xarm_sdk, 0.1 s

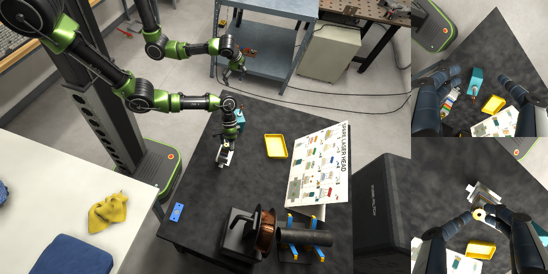R 600 -38 169, -2 4 -100, -63 77 4, 20, tips 0 -21 142, 12 16 145, -12 16 145. L 526 318 254, 0 0 -100, 74 67 0, 66, tips 0 42 145, 12 -41 147, -12 -41 147. Base. Camera 660 -607 1054, -16 54 -83, 94 33 4
right.set_servo_cartesian([599.6, -38.5, 168.6, 177.6, 0.3, -140.7])
right.set_gripper_position(138)
right.move_thumb(0.0, -21.5, 142.4)
right.move_index(11.5, 16.0, 145.2)
right.move_middle(-11.5, 16.2, 145.2)
left.set_servo_cartesian([526.0, 318.4, 253.6, 179.7, -0.1, 132.4])
left.set_gripper_position(444)
left.move_thumb(0.0, 42.0, 144.9)
left.move_index(11.5, -41.0, 146.6)
left.move_middle(-11.5, -40.9, 146.6)
base.move(0.0, 0.0, 0.0)

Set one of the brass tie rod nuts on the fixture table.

right.set_servo_cartesian([600.0, -39.4, 169.6, 178.1, 0.8, -178.7])
right.set_gripper_position(127)
right.move_thumb(0.0, -19.5, 142.4)
right.move_index(11.5, 16.3, 144.8)
right.move_middle(-11.5, 15.5, 145.0)
left.set_servo_cartesian([526.3, 318.5, 253.4, 179.7, -0.1, 132.4])
left.set_gripper_position(446)
left.move_thumb(0.0, 42.2, 144.9)
left.move_index(11.5, -41.8, 146.6)
left.move_middle(-11.5, -41.7, 146.7)
base.move(0.1, -0.1, 0.0)
